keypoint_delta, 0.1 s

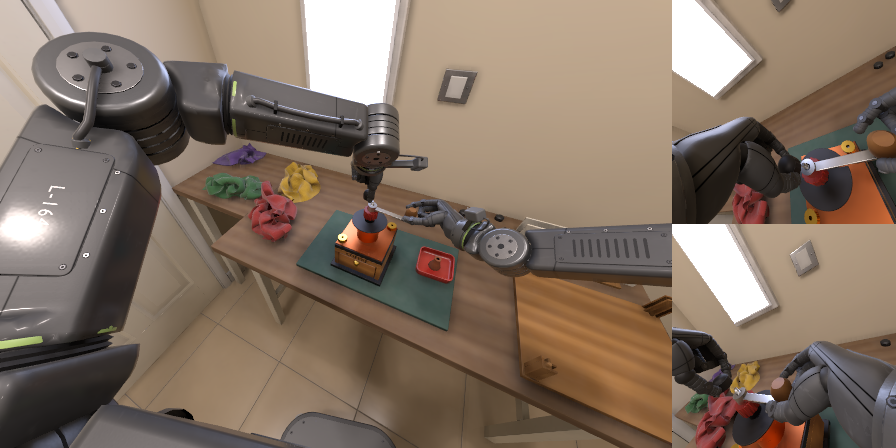R 169 347 387, -85 36 38, 41 0 91, 18, tips 13 18 104, 13 61 105, 5 36 62, -8 34 56, -18 33 50. L 78 318 423, 0 100 0, -7 0 -100, 12, tips 13 -23 104, 13 -55 105, 6 -38 53, -8 -36 47, -18 -35 43. Base. Camera 576, 0 70 71, 100 0 0

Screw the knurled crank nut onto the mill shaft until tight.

R500500500498500496502500504t500500500i500500500m501500500r499500500l500500500 L506502499501499512499499488t501488497i501511497m500500500r500500500l500500500 B500500500
